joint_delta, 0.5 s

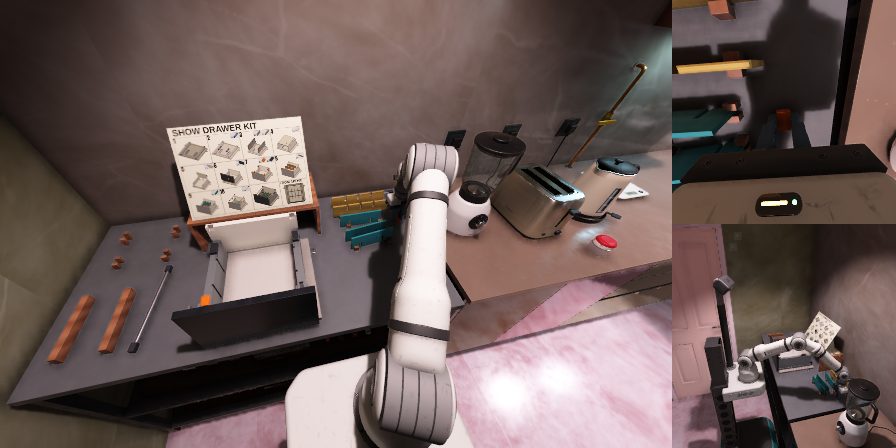R joints 24 58 72 0 50 -25, 670 -271 23, 0 1 -100, 1 -100 -1, 19. Torso joints 566. Base. Camera 3 133 739, 68 -15 -71, -21 -98 0

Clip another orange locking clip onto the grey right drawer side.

R490427559496516510481 B500500500
